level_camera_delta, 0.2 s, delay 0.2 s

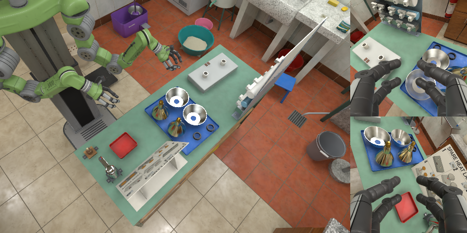R -235 1011 614, 74 67 -7, 30 -42 -85, 26, tips 18 -21 147, 18 21 147, -18 21 147, -18 -21 147. L 98 994 876, 74 67 -8, -22 13 -97, 26, tips 18 21 146, 18 -21 147, -18 -21 147, -18 21 147. Base. Camera 1356, 8 88 47, 100 -9 0

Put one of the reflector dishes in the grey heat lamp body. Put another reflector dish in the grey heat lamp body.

R501500501500500500501t500500500i500500500m500500500r500499500 L501501501500500500499t500499500i500500500m500500500r500501500 B511583504
